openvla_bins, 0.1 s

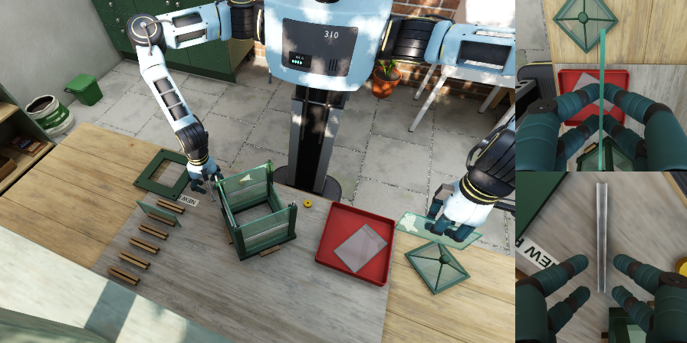R -163 43 912, 5 59 80, 92 -33 19, 23, tips 19 -20 130, 19 20 131, -19 19 131, -19 -20 131. L 378 112 578, 5 60 80, -39 75 -53, 0, tips 19 6 130, 19 -6 130, -19 -6 131, -19 6 131. Camera 810, -5 -59 -80

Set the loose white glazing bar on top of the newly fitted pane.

128 129 130 128 128 128 53 128 128 128 128 128 128 128 128 128 128 128 128 128 128 128 128 128 128 0 128 128 128 128 128 128 128 128 128 128 128 128
